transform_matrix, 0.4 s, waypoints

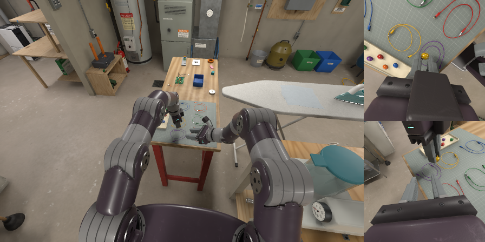R 539 29 95, 34 78 -53, 92 -39 0, 36. L 620 112 67, 11 -10 -99, -90 -42 -5, 18. Camera 21 9 792, 65 8 -75, 13 -99 0
right matrix: 0.204 0.919 0.337 0.539 0.485 -0.394 0.781 0.029 0.850 0.004 -0.526 0.095; gripper: 0.036
left matrix: 0.412 -0.905 0.107 0.620 -0.900 -0.423 -0.104 0.112 0.139 -0.053 -0.989 0.067; gripper: 0.018

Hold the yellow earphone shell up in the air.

right matrix: 0.179 0.915 0.360 0.604 0.422 -0.402 0.812 0.094 0.889 0.006 -0.458 0.074
left matrix: -0.151 -0.978 0.141 0.611 -0.979 0.129 -0.158 0.194 0.137 -0.162 -0.977 0.080; gripper: 0.000
